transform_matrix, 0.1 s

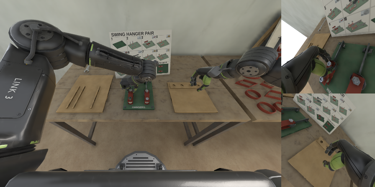R 435 -288 119, -1 -1 -100, 97 25 -1, 24, tips 15 27 124, 24 66 125, 6 66 125, -10 40 66, -21 39 59. L 475 55 54, 2 4 -100, -59 -80 -5, 23, tips 15 -28 124, 23 -66 125, 6 -66 125, -10 -40 66, -21 -39 59. Base. Head 0 50. Camera 99 -3 463, 64 0 -77, 0 -100 0
right matrix: -0.252 0.968 -0.005 0.435 0.968 0.251 -0.007 -0.288 -0.005 -0.007 -1.000 0.119; gripper: 0.024; thumb: 0.015 0.027 0.124; index: 0.024 0.066 0.125; middle: 0.006 0.066 0.125; ring: -0.010 0.040 0.066; little: -0.021 0.039 0.059
left matrix: 0.805 -0.593 0.024 0.475 -0.593 -0.804 0.043 0.055 -0.006 -0.048 -0.999 0.054; gripper: 0.023; thumb: 0.015 -0.028 0.124; index: 0.023 -0.066 0.125; middle: 0.006 -0.066 0.125; ring: -0.010 -0.040 0.066; little: -0.021 -0.039 0.059
base: 0.000 0.000 0.000
head: -0.001 0.871

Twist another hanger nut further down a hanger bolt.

right matrix: -0.251 0.968 -0.005 0.435 0.968 0.251 -0.007 -0.288 -0.005 -0.007 -1.000 0.119; middle: 0.007 0.067 0.125; ring: -0.010 0.041 0.066; little: -0.022 0.039 0.059
left matrix: 0.802 -0.597 0.022 0.474 -0.597 -0.801 0.044 0.055 -0.009 -0.048 -0.999 0.054; index: 0.023 -0.067 0.125; little: -0.022 -0.040 0.059
